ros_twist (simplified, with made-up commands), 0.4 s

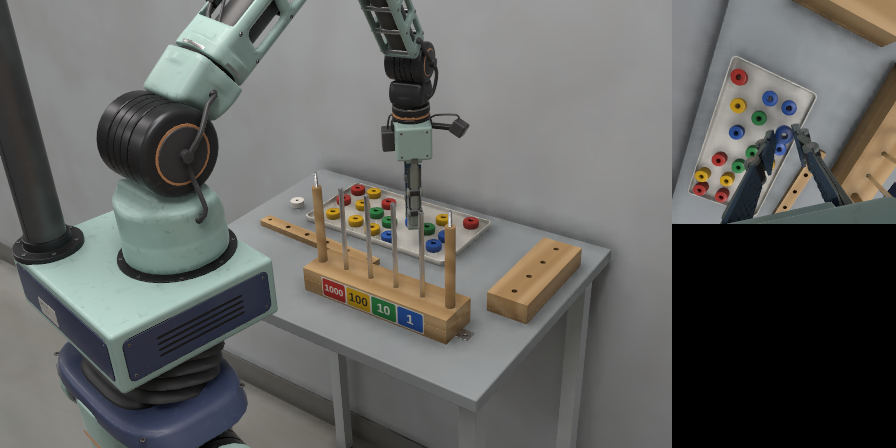R 545 95 72, 0 0 -100, -65 -76 0, 29. Base. Camera -379 -819 781, 55 68 -49, 75 -66 -7

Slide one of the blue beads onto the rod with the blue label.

twist: {linear: {x: -0.100, y: -0.111, z: 0.160}, angular: {x: -0.01, y: 0.00, z: -0.51}}
gripper: {position: 0.021}
cmd_vel: {linear: {x: 0.000, y: 0.000}, angular: {z: 0.000}}
